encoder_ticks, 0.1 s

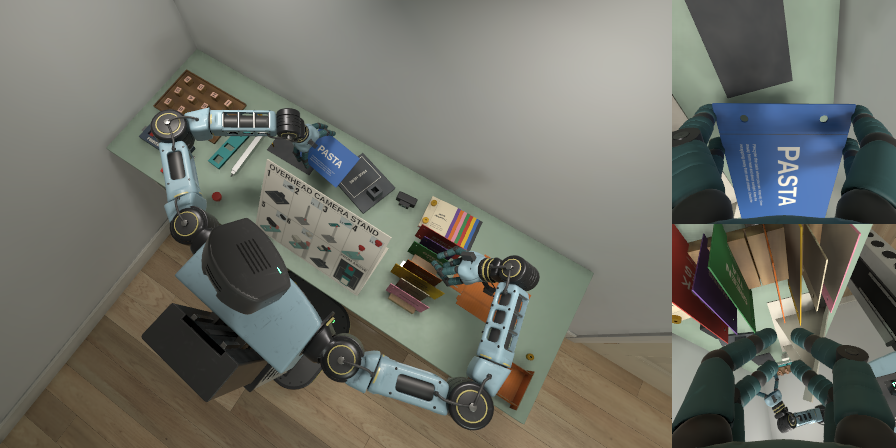R joints 97 75 -93 93 -49 92 24, 426 -297 973, -18 60 -78, -97 0 22, 12, tips 19 -14 131, 19 14 131, -19 14 131, -19 -14 131. L joints 97 63 -101 111 -101 68 47, 517 244 888, 33 -8 -94, 94 -6 33, 112, tips 19 68 130, 19 -68 129, -19 -69 130, -19 68 129. Torso joints 626. Base. Camera 96 -219 2009, 22 20 -95, 64 -77 -2
3150,2906,993,3106,1490,3097,2320,12,19,-14,131,19,14,131,-19,14,131,-19,-14,131,3151,2767,896,3314,902,2819,2578,112,19,68,130,19,-68,129,-19,-69,130,-19,68,129,626,0,0,2048

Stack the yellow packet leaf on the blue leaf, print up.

3129,3032,997,3178,1434,3079,2158,13,19,-15,131,19,14,131,-19,14,131,-19,-14,131,3129,2794,888,3187,991,2893,2463,106,19,65,131,19,-62,132,-19,-62,132,-19,62,132,626,0,0,2048
